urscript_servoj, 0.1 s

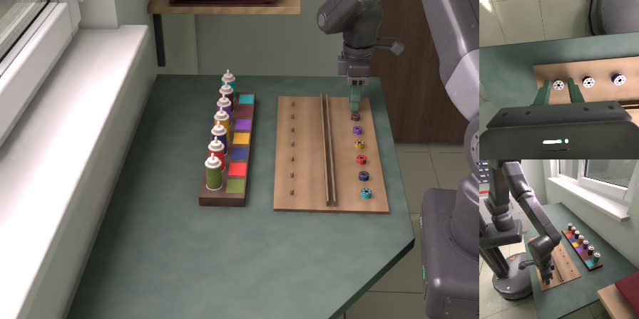R joints 57 57 77 0 47 -63, 310 -507 21, 0 0 -100, -11 99 0, 34. Torso joints 414. Camera 308 893 813, 16 -81 -57, -98 -18 -2
servoj([0.9963, 0.9965, 1.3353, -0.0037, 0.8117, -1.1041])
rq_move(176)
set_torso([0.414])

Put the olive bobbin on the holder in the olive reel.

rq_move(216)
